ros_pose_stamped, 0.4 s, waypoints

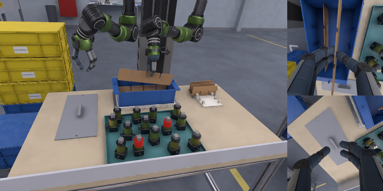R 343 -461 222, 0 0 -100, 45 89 0, 21, tips 0 -20 146, 12 18 146, -12 18 146. L 332 -134 175, -11 1 -99, 99 -3 -11, 0, tips 0 9 144, 12 -7 146, -12 -6 147. Base. Camera 1173 -362 561, -83 19 -52, 19 98 5
right_pose: {position: {x: 0.3428, y: -0.4609, z: 0.2216}, orientation: {x: -0.229, y: -0.973, z: -0.001, w: 0.002}}
right_gripper: {position: 0.0212}
right_thumb: {thumb_x: 0.0000, thumb_y: -0.0199, thumb_z: 0.1456}
right_index: {index_x: 0.0115, index_y: 0.0185, index_z: 0.1463}
right_middle: {middle_x: -0.0115, middle_y: 0.0185, middle_z: 0.1463}
left_pose: {position: {x: 0.3316, y: -0.1342, z: 0.1748}, orientation: {x: -0.718, y: -0.694, z: 0.038, w: 0.041}}
left_gripper: {position: 0.0000}
left_thumb: {thumb_x: 0.0000, thumb_y: 0.0088, thumb_z: 0.1440}
left_index: {index_x: 0.0115, index_y: -0.0068, index_z: 0.1459}
left_middle: {middle_x: -0.0115, middle_y: -0.0059, middle_z: 0.1466}
base: {forward: 0.0000, left: 0.0000, turn_left: 0.000}

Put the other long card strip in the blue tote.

right_pose: {position: {x: 0.3428, y: -0.4610, z: 0.2216}, orientation: {x: -0.229, y: -0.973, z: -0.001, w: 0.003}}
right_gripper: {position: 0.0216}
right_thumb: {thumb_x: 0.0000, thumb_y: -0.0205, thumb_z: 0.1449}
right_index: {index_x: 0.0115, index_y: 0.0184, index_z: 0.1468}
right_middle: {middle_x: -0.0115, middle_y: 0.0184, middle_z: 0.1468}
left_pose: {position: {x: 0.3320, y: -0.1373, z: 0.1679}, orientation: {x: -0.709, y: -0.697, z: -0.015, w: 0.102}}
left_thumb: {thumb_x: 0.0000, thumb_y: -0.0002, thumb_z: 0.1410}
left_index: {index_x: 0.0115, index_y: 0.0032, index_z: 0.1409}
left_middle: {middle_x: -0.0115, middle_y: 0.0041, middle_z: 0.1416}
base: {forward: 0.0000, left: -0.0001, turn_left: 0.000}
